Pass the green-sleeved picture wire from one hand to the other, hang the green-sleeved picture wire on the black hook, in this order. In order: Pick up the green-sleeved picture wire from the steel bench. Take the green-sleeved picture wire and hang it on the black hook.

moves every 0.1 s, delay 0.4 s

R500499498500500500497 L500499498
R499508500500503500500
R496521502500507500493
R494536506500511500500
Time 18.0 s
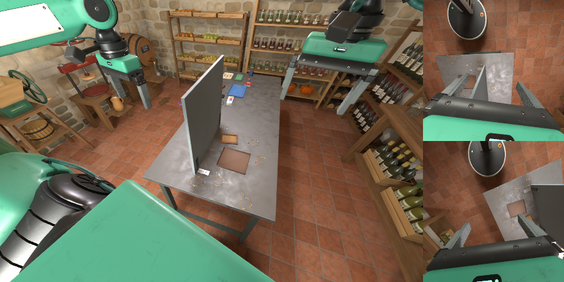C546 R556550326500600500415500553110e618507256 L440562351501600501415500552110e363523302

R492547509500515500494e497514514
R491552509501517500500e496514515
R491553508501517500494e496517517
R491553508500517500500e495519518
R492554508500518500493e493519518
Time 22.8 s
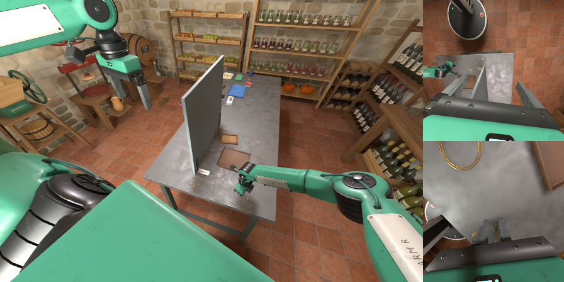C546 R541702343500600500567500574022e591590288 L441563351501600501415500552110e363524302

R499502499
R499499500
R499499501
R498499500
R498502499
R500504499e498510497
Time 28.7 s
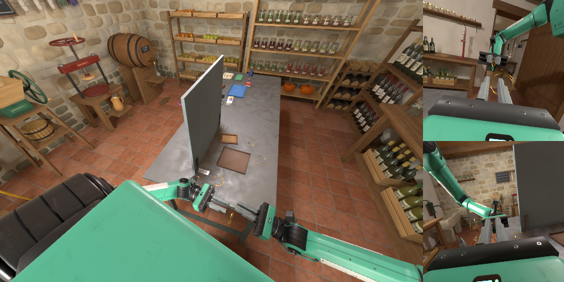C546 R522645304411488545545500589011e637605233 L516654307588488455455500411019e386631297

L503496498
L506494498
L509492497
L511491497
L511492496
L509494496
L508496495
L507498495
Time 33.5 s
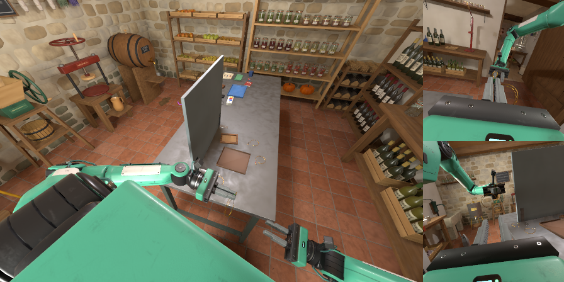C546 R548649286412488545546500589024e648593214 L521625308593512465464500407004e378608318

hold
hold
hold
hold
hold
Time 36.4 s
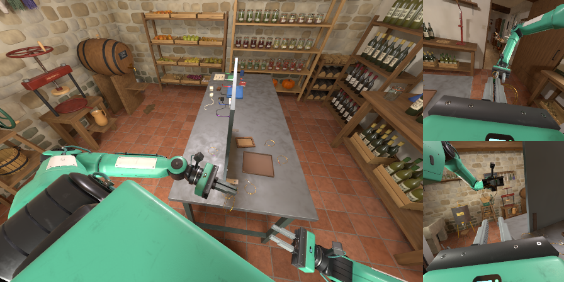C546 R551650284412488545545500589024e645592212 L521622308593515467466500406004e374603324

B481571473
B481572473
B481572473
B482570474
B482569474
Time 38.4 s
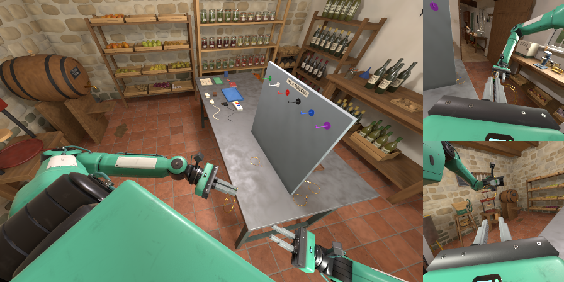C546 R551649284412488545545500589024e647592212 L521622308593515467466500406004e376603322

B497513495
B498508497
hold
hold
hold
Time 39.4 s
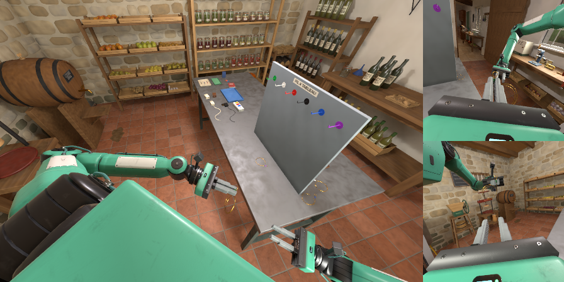C546 R551650284412488545545500589024e648592213 L521622308593515467466500406004e377603321

L522483533501494503500
L525481538501494503500
L526480541502494504500
L526479542502493504500
L527479541502493504500
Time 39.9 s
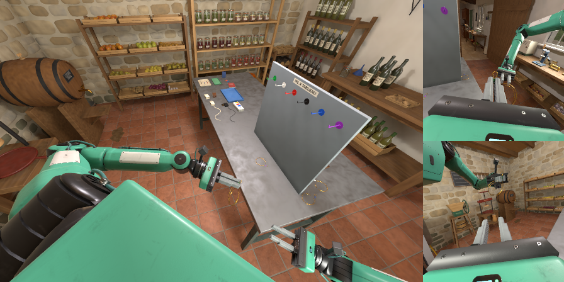C546 R551649284412488545545500589024e649592213 L527617317594518472471500404004e383599330

L527479542502493504500
L527480542501493504500
L528480542501493504500
L529481540502493505500
L530480541502493505500e536491520
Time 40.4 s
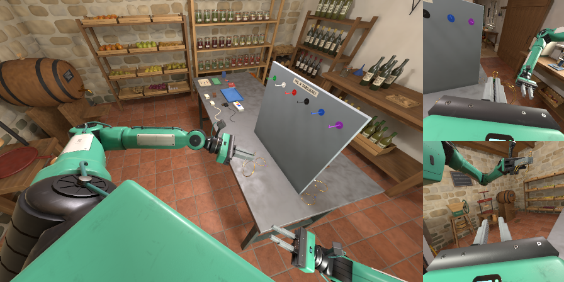C546 R550649284412488545545500589024e648592212 L542607340595526483482501402004e397592345

L530481541502492504500e537490518
L531482540502492504500e538495515
L533482538502492505500e549515509
L534483537503491506500e561539500
L535487536503490506500e568542494
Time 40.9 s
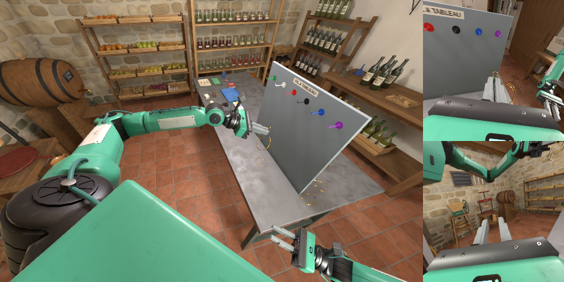C546 R550649284412488545545500589024e648592212 L558596363594534496495503400004e416588355

L532491530502490505500e566534490
L528494522502491505500e559524489
L520497513501493504500e545515491
L512499507501495503500e529509493
L504500502e514505495
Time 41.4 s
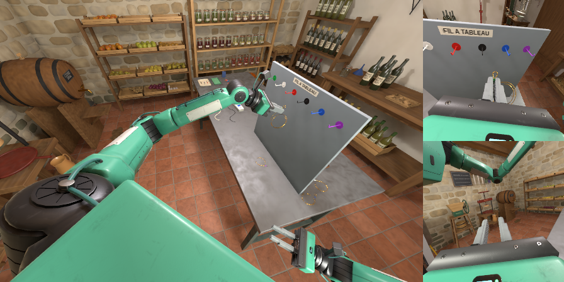C546 R550649284412488545545500589024e648592212 L576587384589543512510507401004e447602355

hold
hold
hold
hold
hold
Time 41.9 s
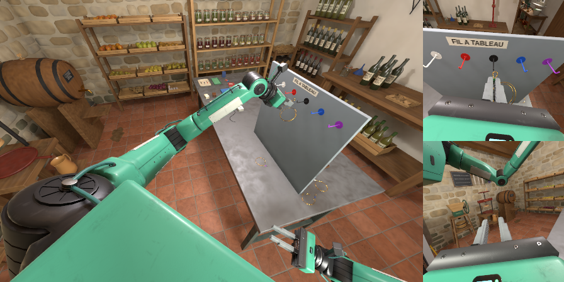C546 R550650283412488545545500589024e648592212 L584586390585547521519510402004e460607352

L498499500
hold
hold
hold
hold
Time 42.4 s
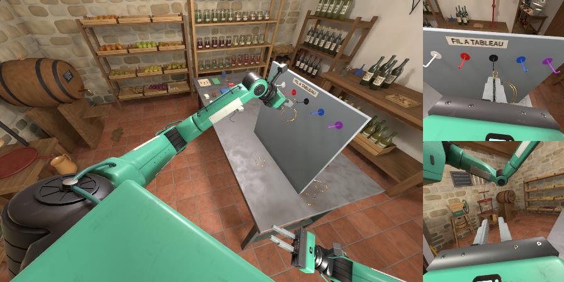C546 R550650283412488545545500589024e648592212 L584586390585547521519510402004e460607352

hold
L501499500e506503498
L503500501e511505496
L506501502e514505495
L508500502e516504495
L507500502e514504495
L504500501e512504495
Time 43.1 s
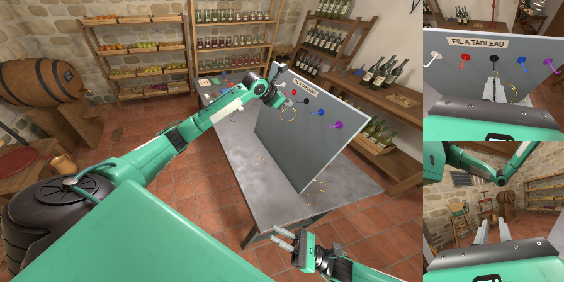C546 R550649283412488545545500589024e648592212 L585586391585547521519510402004e462608352

L501500500
hold
hold
L499500500e505502497
L501501500e509505495
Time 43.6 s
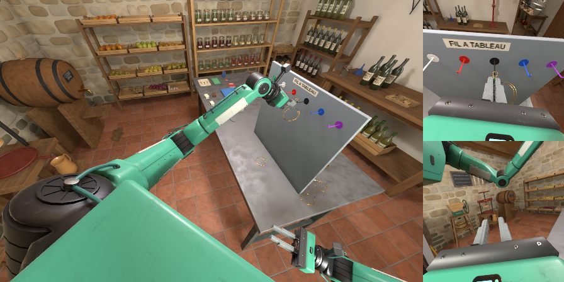C546 R550649283412488545545500589024e648592212 L588587392586547521519510402004e467610349

L503502500e511506494
L503501500e510505494
L502501500501500499500
L501503500501500498500
L500504500500500497500
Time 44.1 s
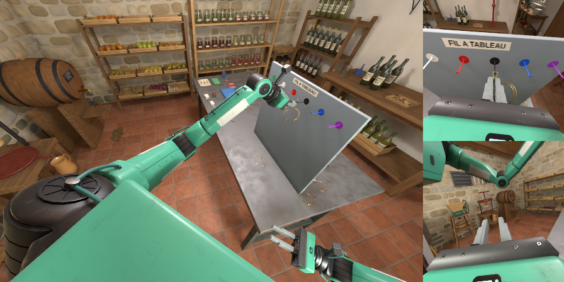C546 R550649283412488545545500589024e648592212 L589587392586547521519510402004e470612347

L500503500500500496500
L502502500501500495500
L503502499502501494500
L504502500502501493500
L505501501501501492500
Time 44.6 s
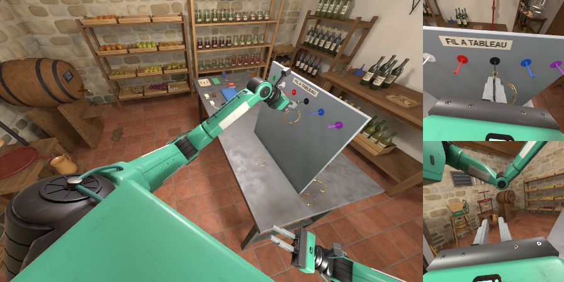C546 R550649283412488545545500589024e648592212 L591590393587544521519510402004e471615345

L505500501501501491500
L505501501502500492500
L504500501502500494500
L502499500501500495500
L500499500
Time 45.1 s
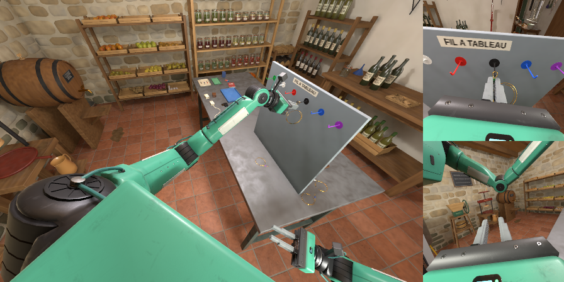C546 R550649284412488545545500589024e648592212 L594591393593531521519509402004e471620342

hold
hold
hold
hold
hold
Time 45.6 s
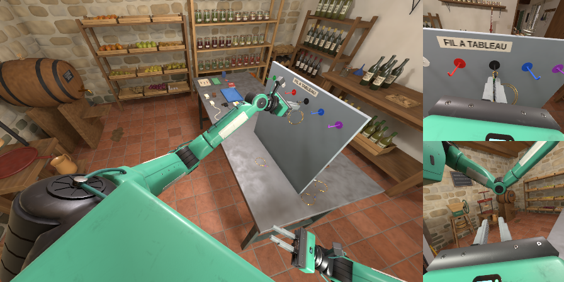C546 R550649284412488545545500589024e648592212 L596591394595524521519510402004e472622340

hold
hold
L499499499
hold
L499499499500500500520
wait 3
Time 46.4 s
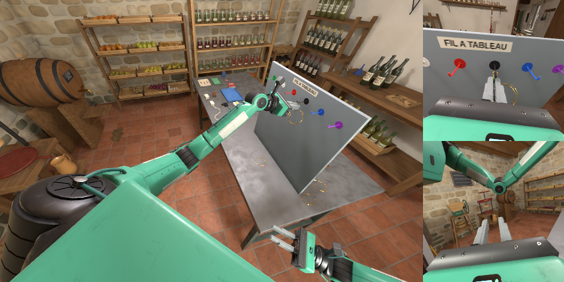C546 R550649284412488545545500589024e648592212 L596591394595524521519510402004e472622340

L497499499
L492499498
L486501496
L477504493
L468508491
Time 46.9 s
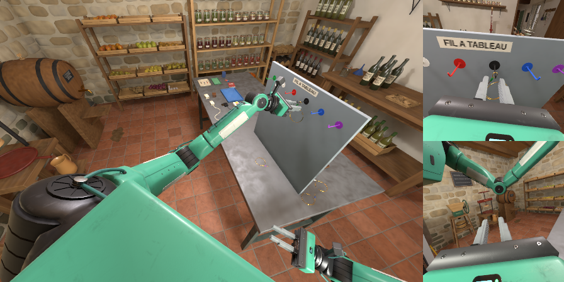C546 R550649284412488545545500589024e648592212 L596591394595524521519510402024e472622340

L460511489
L459512488e461514493
L466510490
L476507493
L488503496
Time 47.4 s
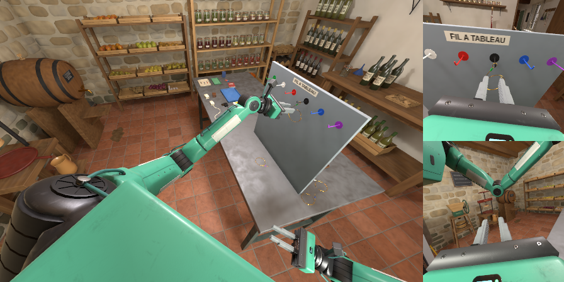C546 R550649283412488545545500589024e648592212 L584594391595524521520510402024e459628337

hold
hold
hold
hold
hold
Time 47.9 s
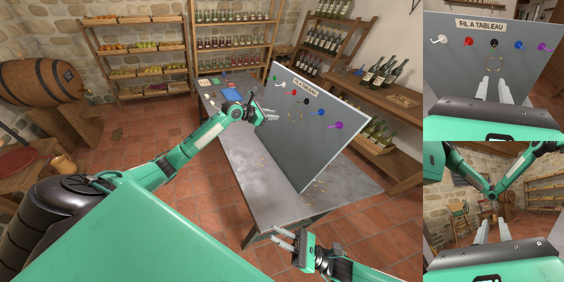C546 R550649284412488545545500589024e648592212 L572598387595524521519510402024e449632335

hold
hold
hold
hold
hold
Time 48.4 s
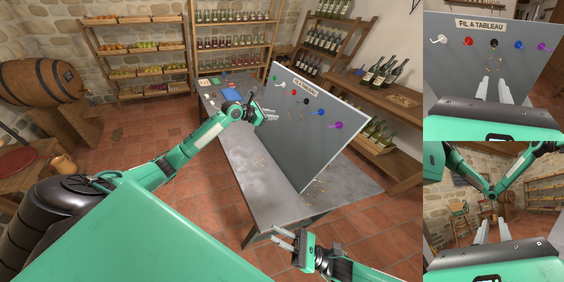C546 R550649284412488545545500589024e648592212 L572598387595524521519510402024e448632335

hold
hold
hold
hold
hold
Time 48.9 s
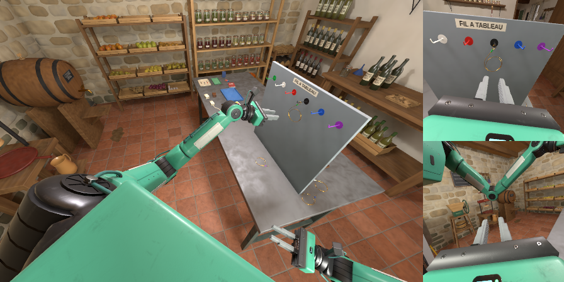C546 R550649284412488545545500589024e648592212 L572598387595524521519510402024e448632335

hold
hold
hold
hold
hold
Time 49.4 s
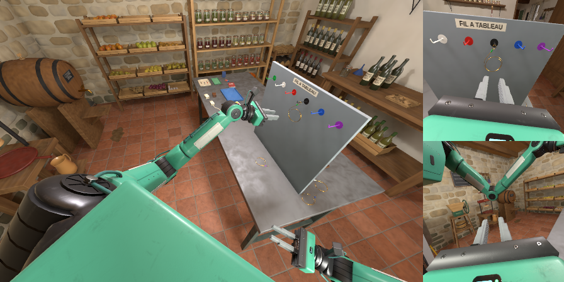C546 R550649284412488545545500589024e648592212 L572598387595524521519510402024e448632335

hold
hold
hold
hold
hold
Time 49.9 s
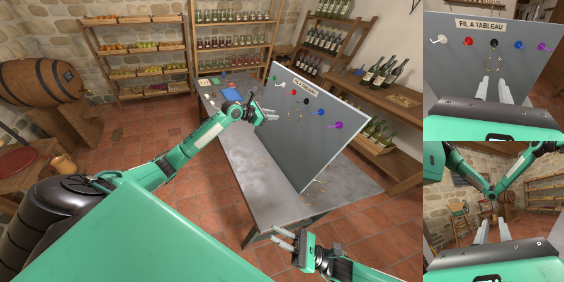C546 R550649284412488545545500589024e648592212 L572598387595524521519510402024e448632335

done
